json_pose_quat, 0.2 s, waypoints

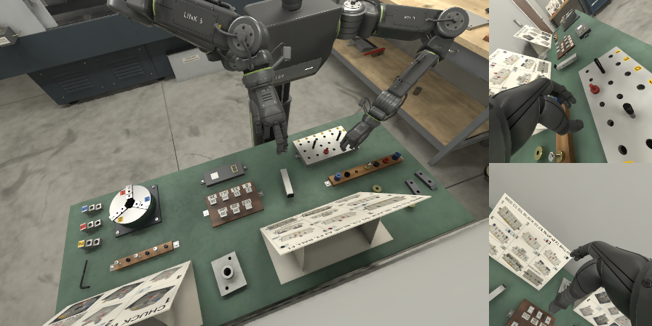R 447 -226 427, 0 0 -100, 100 0 0, 81, tips 13 -11 103, 20 89 104, 5 90 105, -8 33 56, -18 32 51. L 350 150 89, 0 -1 -100, -24 97 -1, 31, tips 13 -17 105, 20 -61 106, 6 -61 105, -8 -34 53, -18 -33 48. Base. Camera 758 -368 815, -55 11 -83, 32 94 -8
{"right": {"position": [0.447, -0.226, 0.427], "rotation": [0.001, -0.707, -0.707, 0.000], "gripper": 0.081, "thumb": [0.013, -0.011, 0.103], "index": [0.020, 0.089, 0.104], "middle": [0.005, 0.090, 0.105], "ring": [-0.008, 0.033, 0.056], "little": [-0.018, 0.032, 0.051]}, "left": {"position": [0.350, 0.150, 0.089], "rotation": [0.001, -0.123, 0.992, -0.003], "gripper": 0.031, "thumb": [0.013, -0.017, 0.105], "index": [0.020, -0.061, 0.106], "middle": [0.006, -0.061, 0.105], "ring": [-0.008, -0.034, 0.053], "little": [-0.018, -0.033, 0.048]}, "base": [0.000, 0.000, 0.000]}

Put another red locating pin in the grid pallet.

{"right": {"position": [0.447, -0.227, 0.427], "thumb": [0.013, -0.010, 0.103]}, "left": {"position": [0.384, 0.202, 0.091], "rotation": [-0.001, -0.217, 0.976, -0.001], "ring": [-0.008, -0.034, 0.055], "little": [-0.017, -0.033, 0.049]}}
